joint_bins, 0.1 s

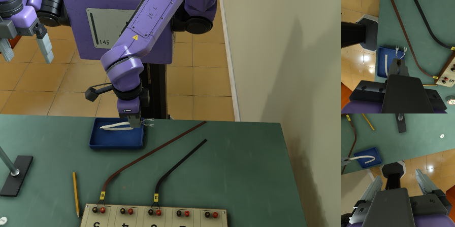R joints 151 44 64 107 -4 -121 98, 391 -165 270, 0 0 -100, 0 -100 0, 94. L joints 156 4 29 105 4 -72 149, 439 99 106, -9 3 -100, 99 9 -9, 9. Torso joints 606. Base. Camera 962 253 722, -67 -7 -74, -10 99 -1

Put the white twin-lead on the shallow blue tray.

128 128 128 128 128 128 128 255 127 126 127 132 124 139 126 0 128 128 128 128
